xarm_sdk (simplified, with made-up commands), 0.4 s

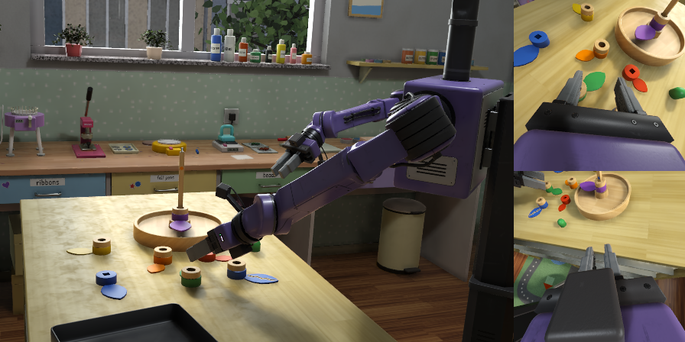R 489 11 141, 29 76 -57, 93 -36 0, 20. L 429 480 64, 81 -14 -58, -18 -98 0, 59. Camera -254 1569 543, 45 -86 -23, -88 -47 6
right.set_servo_cartesian([489.1, 10.5, 141.4, 179.7, -54.9, 69.4])
right.set_gripper_position(182)
left.set_servo_cartesian([429.0, 480.3, 63.6, -179.9, -54.9, -10.3])
left.set_gripper_position(538)

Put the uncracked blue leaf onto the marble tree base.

right.set_servo_cartesian([489.3, 10.9, 141.3, 179.7, -54.9, 69.4])
left.set_servo_cartesian([522.0, 570.0, 67.7, -180.5, -54.8, 8.4])
